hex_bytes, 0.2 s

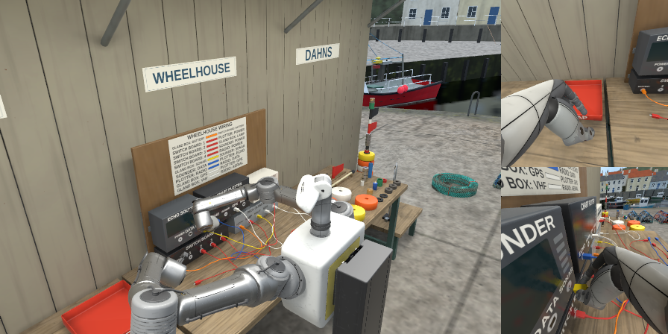R -264 984 1553, -45 79 41, 68 0 74, 3, tips 16 37 133, 19 62 135, 7 49 67, -11 46 60. L -344 914 1036, 12 91 40, 96 0 -29, 16, tips 15 -28 134, 16 -74 135, 7 -47 80, -11 -44 71. Base. Camera 1168, -1 38 92, 100 3 0

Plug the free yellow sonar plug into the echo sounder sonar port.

804800811800800800FFF80E8647C58177A17BC8008008008008008008037F5808800800800D89800800800800800800800800800800800800800800800
